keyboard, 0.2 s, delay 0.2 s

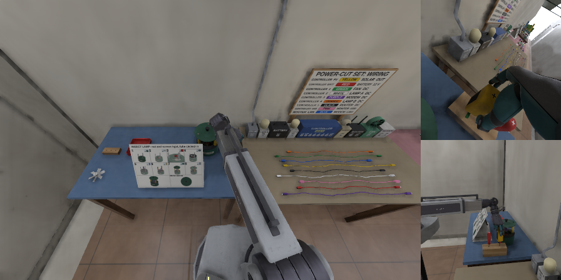R 145 692 575, -1 100 3, 99 1 15, 75, tips 15 3 122, 24 92 122, 6 92 123, -9 31 78, -18 32 70. Base. Camera 893, 0 77 64, 100 0 0

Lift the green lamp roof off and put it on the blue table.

> r22
